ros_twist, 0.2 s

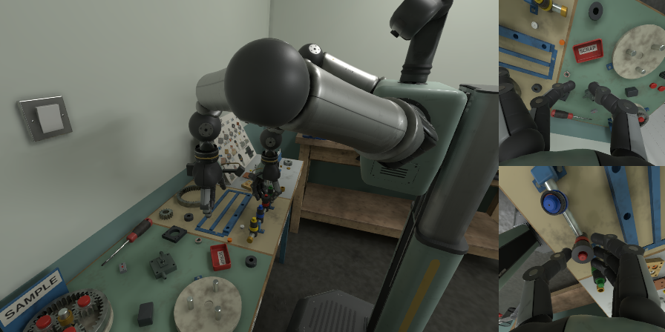R 418 80 75, 1 -1 -100, 97 -22 1, 31, tips 0 -24 145, 23 22 146, 0 24 147, -23 21 147. L 469 361 172, -1 0 -100, -43 90 1, 20, tips 0 19 145, 23 -102 129, 0 -18 147, -23 -102 129. Base. Camera 120 790 553, 43 -80 -42, -88 -48 3

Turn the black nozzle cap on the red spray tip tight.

right_twist: {linear: {x: 0.003, y: 0.000, z: 0.003}, angular: {x: 0.04, y: 0.00, z: -0.59}}
right_gripper: {position: 0.015}
right_thumb: {thumb_x: 0.000, thumb_y: 0.007, thumb_z: -0.015}
right_index: {index_x: 0.000, index_y: 0.022, index_z: -0.005}
right_middle: {middle_x: 0.000, middle_y: 0.018, middle_z: -0.007}
right_ring: {ring_x: 0.000, ring_y: 0.021, ring_z: -0.005}
left_twist: {linear: {x: 0.000, y: 0.000, z: 0.000}, angular: {x: 0.00, y: 0.00, z: 0.00}}
left_gripper: {position: 0.020}
left_thumb: {thumb_x: 0.000, thumb_y: 0.000, thumb_z: 0.000}
left_index: {index_x: 0.000, index_y: 0.000, index_z: 0.000}
left_middle: {middle_x: 0.000, middle_y: 0.000, middle_z: 0.000}
left_ring: {ring_x: 0.000, ring_y: 0.000, ring_z: 0.000}
cmd_vel: {linear: {x: 0.000, y: 0.000}, angular: {z: 0.00}}
